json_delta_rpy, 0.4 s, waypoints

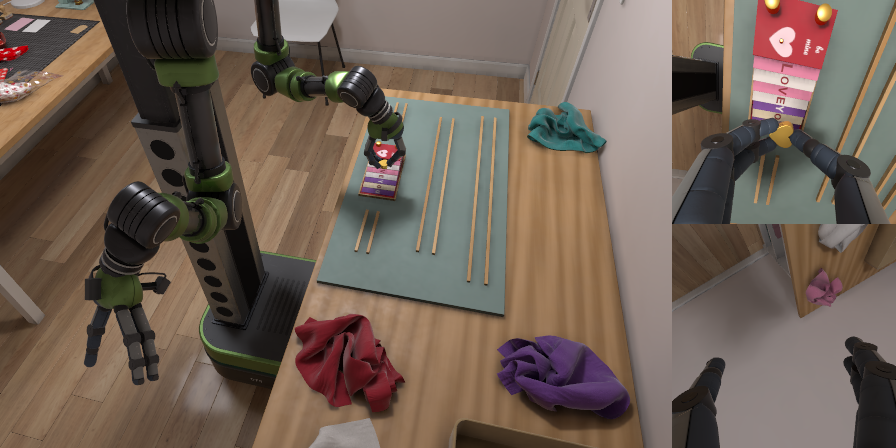R 119 -688 305, 16 -74 -65, 90 -16 41, 126, tips 0 -75 146, 12 74 147, -12 74 147. L 400 72 110, 0 0 -100, 100 9 0, 13, tips 0 15 145, 12 -14 146, -12 -15 146. Base. Camera 547 -933 985, -19 64 -74, 97 24 -4

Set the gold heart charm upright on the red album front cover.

{"right": {"position": {"x": -0.5, "y": 0.3, "z": 0.1}}, "left": {"position": {"x": -18.6, "y": 72.0, "z": -19.7}, "rotation": {"roll": 0.2, "pitch": 0.1, "yaw": -4.9}, "grip": 0.00, "thumb": {"thumb_x": 0.0, "thumb_y": -6.1, "thumb_z": -2.3}, "index": {"index_x": 0.0, "index_y": 5.8, "index_z": -1.9}, "middle": {"middle_x": 0.0, "middle_y": 5.6, "middle_z": -1.8}}, "base": {"forward": 0.0, "left": -0.1, "turn_left": 0.0}}
